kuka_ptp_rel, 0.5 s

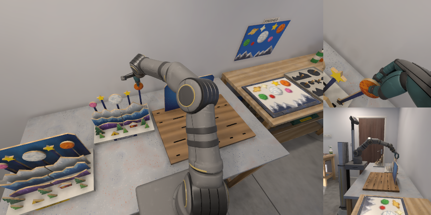R joints 18 42 39 74 -49 40 38, 649 65 238, 1 0 -100, 100 -5 1, 1, tips 13 32 104, 18 46 105, 4 46 106. Torso joints 590. Base. Head -18 49. Camera 14 135 759, 62 -20 -75, -31 -95 0

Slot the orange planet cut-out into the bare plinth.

PTP_REL {A1 -0.24, A2 -0.30, A3 -0.48, A4 1.65, A5 -1.08, A6 -1.35, A7 1.53}
GRIP(0.3)
